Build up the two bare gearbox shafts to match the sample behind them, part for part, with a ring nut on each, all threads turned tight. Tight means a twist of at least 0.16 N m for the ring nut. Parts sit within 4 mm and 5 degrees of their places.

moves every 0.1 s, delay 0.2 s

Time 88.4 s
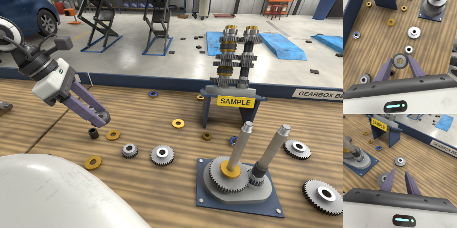C540 R620577303475568569594500534037e623541183 L454578343543589512526500404057e379548283 E540540

L548477482500511499500
L548477481500510499500
L548477481500510499500
L548478481500511499500
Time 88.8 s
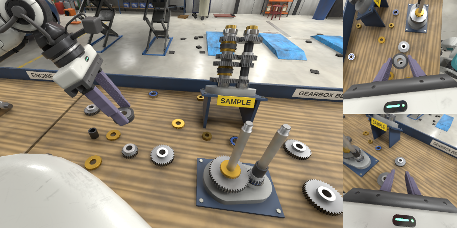C540 R620577303475568569594500534037e623541183 L478567334545589504508500400057e388539306 E540540

L548478482500511499500
L548477482500510499500
L548477482500510499500e543475533
L548478481500511499500e546474528
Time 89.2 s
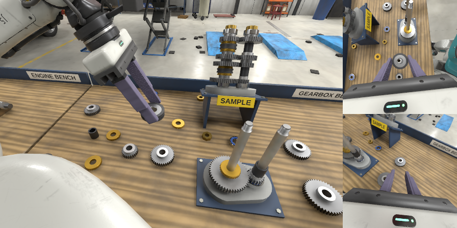C540 R620576303475568569594500534037e623541183 L499558325545589497492500400057e404530325 E540540

L548481481500511499500e548475523
L549485481500510499500e550478519
L550489480500510499500e551481515
L550493480500510499500e551484511
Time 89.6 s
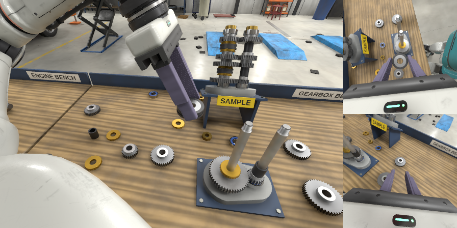C540 R620577303475568569594500534037e623541183 L517550318544589490478500402057e420521333 E540540

L542498484500509499500
L531500489500507499500
L516500494
L505499498
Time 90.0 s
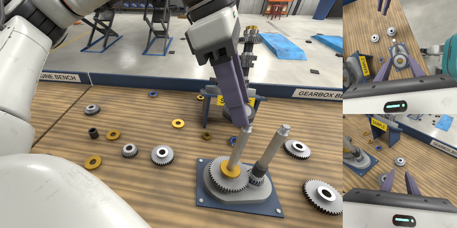C540 R620577303475568569594500534037e623541183 L538547310542590484464500407057e442514339 E540540

hold
hold
hold
hold
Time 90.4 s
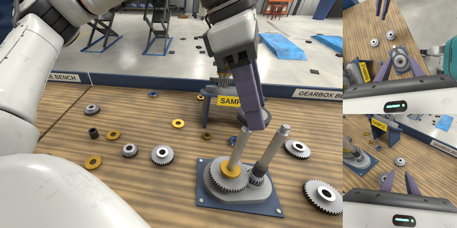C540 R620577303475568569594500534037e623541183 L542547308542589483461500408057e446513339 E540540

hold
hold
L499500500
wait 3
L500505500
L500512501
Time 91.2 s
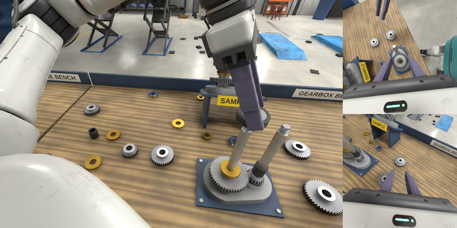C540 R620577303475568569594500534037e623541183 L542547308542589483461500408057e446514339 E540540

L499516501
L499516500
L500517499
L500521500
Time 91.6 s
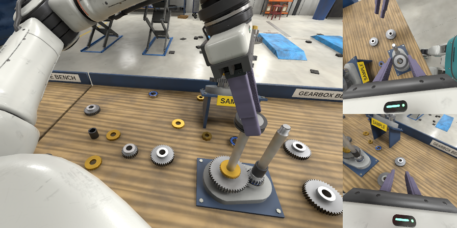C540 R620577303475568569594500534037e623541183 L542553309542589483461500408057e444517340 E540540

L500530500
L500536500e494513502
L500539500e494514502
L500539500e496515502
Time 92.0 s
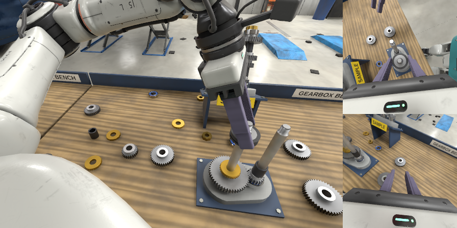C540 R620577303475568569594500534037e623541183 L542562308542589483461500408057e444520340 E540540

L500539500e497515502
L500536500
L499528500
L500520500500500500510
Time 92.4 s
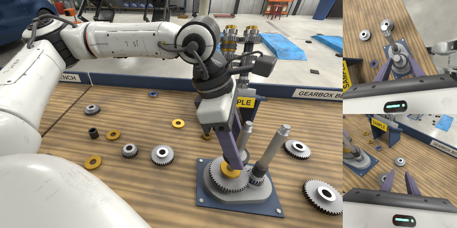C540 R620577303475568569594500534037e623541183 L542582308542589483461500408057e442528341 E540540

L500510500500500500508
hold
hold
hold
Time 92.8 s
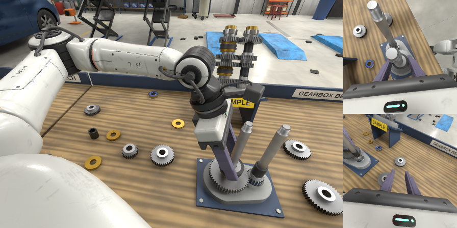C540 R620577303475568569594500534037e623541183 L542589308542589483461500408057e441531342 E540540

hold
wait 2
L487494506
L473489512
L462489517
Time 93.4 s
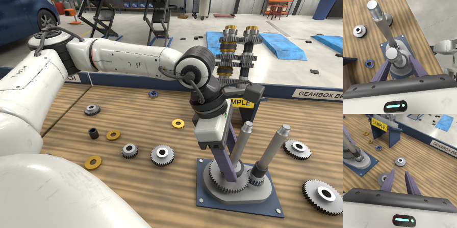C540 R620577303475568569594500534037e623541183 L541589309542589482461500408065e439531341 E540540

L456491520500501500500
L454496522
L453502523500502501500
L453505524
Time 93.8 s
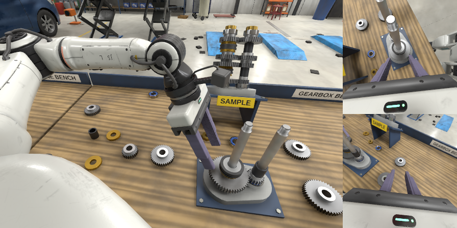C540 R620577303475568569594500534037e623541183 L527585315543589483461501408065e424532337 E540540

L453507524
L453507524500501501500
L453507523500502501500
L454507524
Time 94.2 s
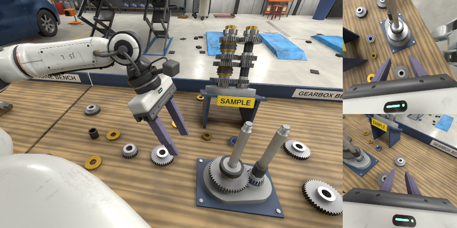C540 R620577303475568569594500534037e623541183 L506586326542589482459501409065e404535325 E540540

L454507524500501501500
L453506524500501501500e482505478
Re500497501 L454507523500501501500e486505480
L455510523500502500500e490503483
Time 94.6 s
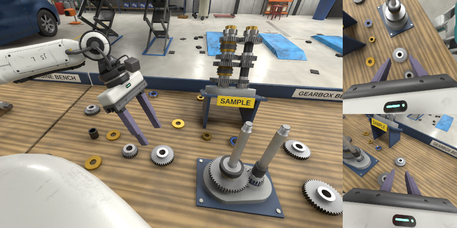C540 R620577303475568569594500534037e623541183 L486589336542589481458500409065e392536313 E540540

L455514523e491501485
L457520522500501501500e494501490
L461524520e497501494
L469524516500501501500e499502497
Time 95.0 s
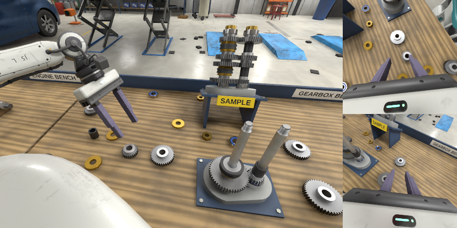C540 R620577303475568569594500534037e623540183 L466593346542589480456500410065e387537305 E540540

L478520511501501501500e500501500
L489511506
L496504502
hold
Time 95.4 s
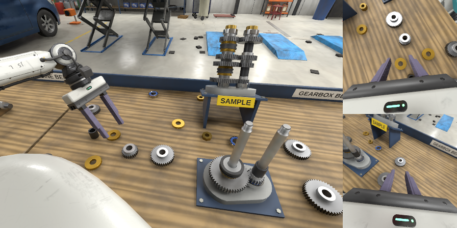C540 R620576303475568569594500534037e623540183 L452603353541589479454500411065e386538303 E540540

hold
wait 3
L501500500
hold
hold
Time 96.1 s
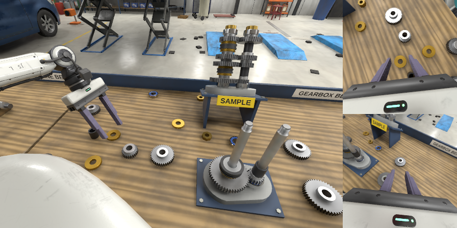C540 R620576303475568569594500534037e623540183 L451604354540589480454500411065e386538303 E540540

hold
L500507500
L501513500
L501513501
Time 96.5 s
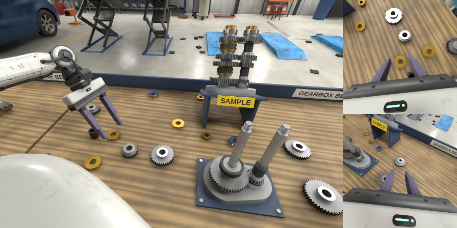C540 R620576303475568569594500534037e623540183 L451604354540589480454500411065e386538303 E540540

L500510501
L500505500
hold
hold
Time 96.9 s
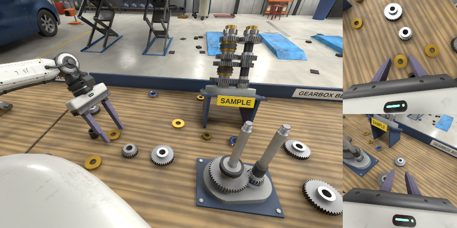C540 R620576303475568569594500534037e623540183 L452609354540589479454500411065e386537304 E540540

L500500500500500500460
L500500500500500500460
L500500500500500500460
hold
L500500500500500500460
L500500500500500500490
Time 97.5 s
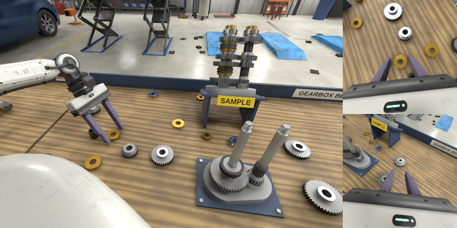C540 R620576303475568569594500534037e623540183 L452609354540589479454500411062e386537304 E540540

L500500500500500500490
L500500500500500500490
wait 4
L500487500
L501474500
L507467497
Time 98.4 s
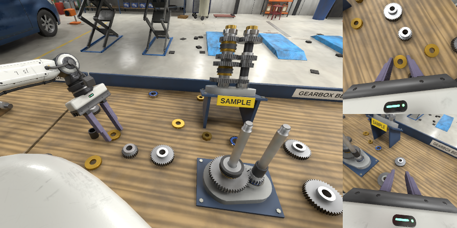C540 R620577303475568569594500534037e623540183 L452607354540589479454500411049e386537304 E540540

L515466492
L527467487
L536470482499499499500
L540472480
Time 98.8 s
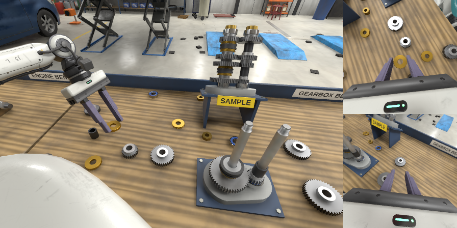C540 R620576303475568569594500534037e623540183 L456594352540589480455500411049e386537303 E540540

L540472480500499500500
L540472480500499500500
L540472480
L540472480499499499500
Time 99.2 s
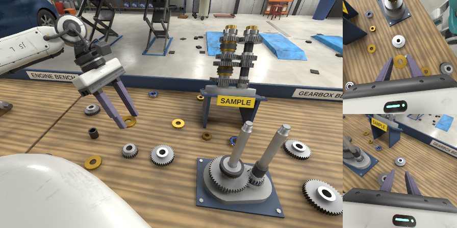C540 R620576303475568569594500534037e623540183 L473582343540590481456500410049e389536308 E540540

L540473480
L541473480500499499500
L541472479500499499500
L540472480e530487524
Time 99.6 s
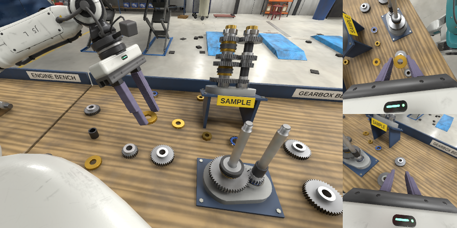C540 R620576303475568569594500534037e623540183 L491570334540589481457500410049e397534318 E540540

L540472480500499499500e533482523
L540472480e535481521
L541474479500499500500e539481520
L542478479e541480517
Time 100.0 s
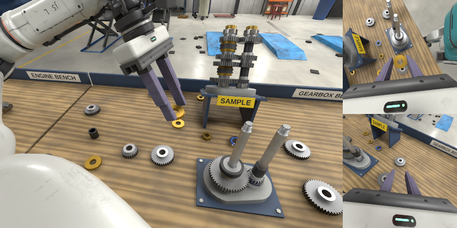C540 R620577303475568569594500534037e623540183 L509558325541589482459500409049e410529329 E540540

L544482478499499499500
L545487478
L545491478500499499500
L538496481
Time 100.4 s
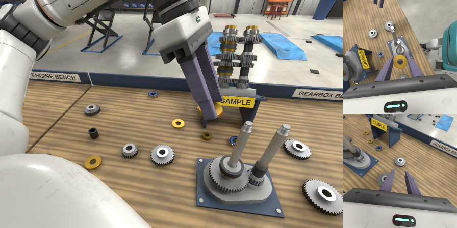C540 R620576303475568569594500534037e623540183 L530549315541589482460499408049e434518338 E540540

L528499486500499499500
L514500493
L504500498
hold
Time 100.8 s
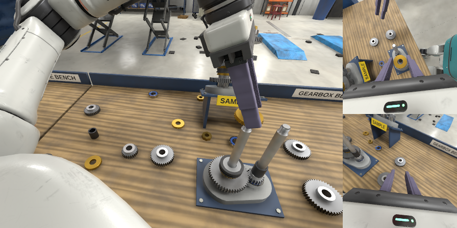C540 R620577303475568569594500534037e623540183 L542548308541589482461500408049e446515339 E540540

hold
hold
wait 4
L499506500
L499512500
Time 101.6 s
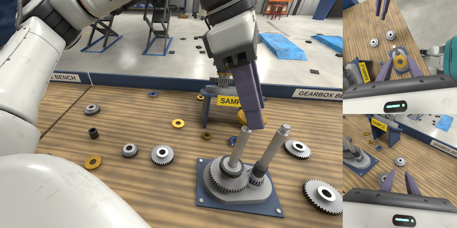C540 R620577303475568569594500534037e623540183 L542548308542589482461500408049e446515339 E540540

L500515500
L500515500
L500516500
L500518500e496503500
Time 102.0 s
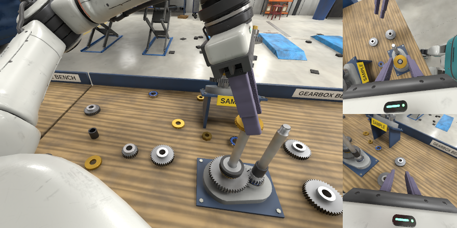C540 R620576303475568569594500534037e623540183 L542552308542589482461500408049e446517340 E540540

L499525500e495507501
L500531500
L500536500
L500538500
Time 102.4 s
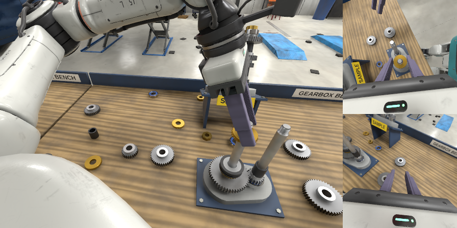C540 R620577303475568569594500534037e623540183 L542561308542589482461500408049e444520340 E540540

L499537500
L499534500
L499526500
L500518500500500500510
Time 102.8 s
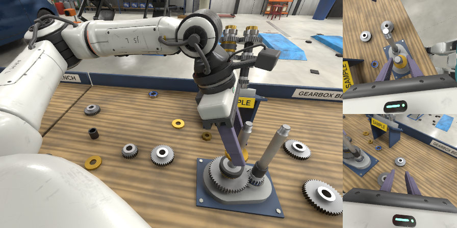C540 R620577303475568569594500534037e623540183 L542577308542589482461500408049e442527341 E540540

L500509500500500501508
hold
hold
hold
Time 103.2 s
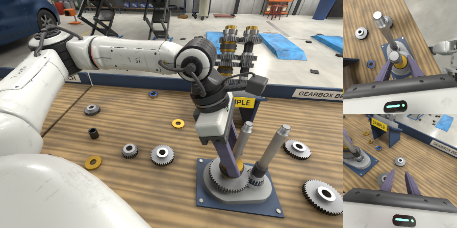C540 R620577303475568569594500534037e623540183 L542586308542589482461500408060e442531342 E540540

hold
hold
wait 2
R493509500498500499517 L488494504
R486519499495501498500 L476488509
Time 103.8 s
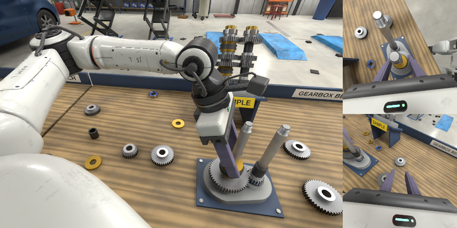C540 R620577303475568569594500534037e623540183 L542586308541589482461500408057e442531342 E540540

R479527498493501497500 L465485511e462495490
R475532498491501497500 L459485512
R473534498491502497500 L455486510500500500500
R475532498491502497500 L453488509
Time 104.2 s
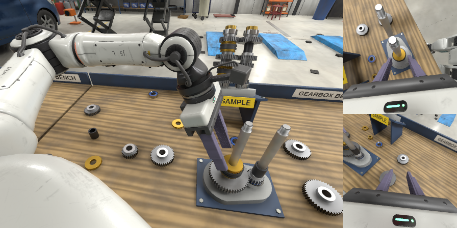C540 R615584302478573565594500533055e623541184 L533581311542589482461500408057e432529339 E540540

R480527498493501498500 L453490507
R486519498495500498500 L453493506
R492510499497500499500 L452496506
L451499506
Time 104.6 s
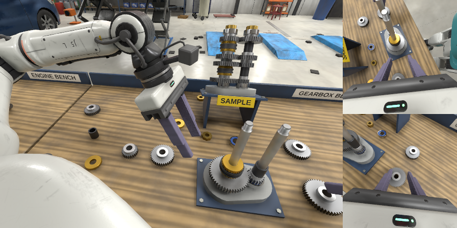C540 R604597301482581555595500531054e623542189 L513576316542589483461500408057e411531330 E540540

L451503505
L453506504
L461506503
L472505503
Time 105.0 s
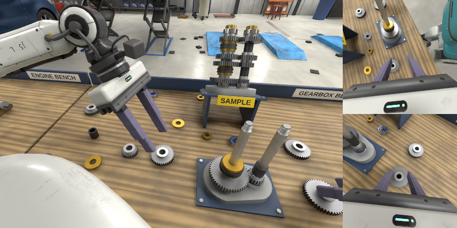C540 R602600301483583553595500531054e623542191 L492575318543589483461500408057e393536314 E540540

L486503502
L495502501
hold
hold
